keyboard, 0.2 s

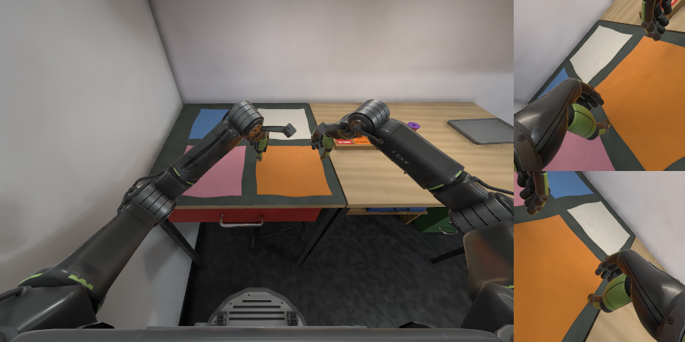R 217 427 465, 0 100 0, -24 0 97, 39, tips 15 19 124, 21 74 125, 4 74 125, -12 74 122, -28 76 109. L 15 428 455, 0 100 -1, -24 -1 -97, 33, tips 16 -25 124, 21 -71 125, 4 -74 125, -12 -74 122, -27 -76 110. Base. Head 0 49. Camera 1323, 0 75 66, 100 0 0

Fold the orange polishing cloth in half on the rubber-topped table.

R> d2 f13 s5 x5 middle 0 2 0 L> d8 f15 s1 x1 thumb 0 -2 -1 index 0 2 -1 middle 0 2 -1
